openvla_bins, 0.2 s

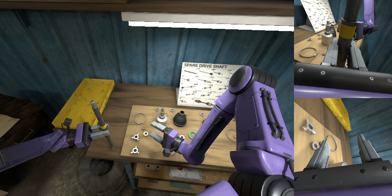R 33 160 663, -76 -34 55, 5 -88 -48, 62. L -185 144 593, 97 -17 17, 24 69 -68, 25. Base. Head -23 45. Camera 713, 0 -71 -71

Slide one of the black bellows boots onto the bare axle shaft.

161 119 133 83 118 163 168 128 128 128 128 128 128 39 128 128 128 128 128
